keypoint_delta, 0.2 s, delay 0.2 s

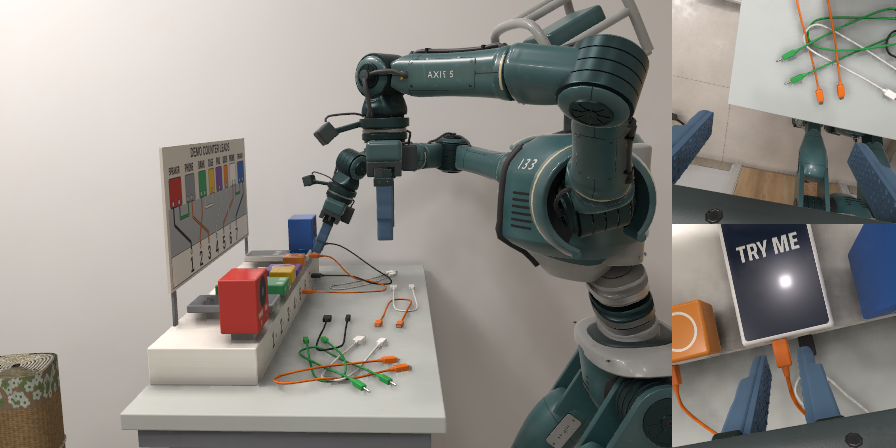R -48 287 1640, -40 91 4, 10 0 99, 23. L 67 148 1004, 0 100 0, 9 0 100, 110. Base. Camera 392, 0 14 99, 100 3 0

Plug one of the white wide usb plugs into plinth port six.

R530478526500502537531502528 L500500500 B500500500
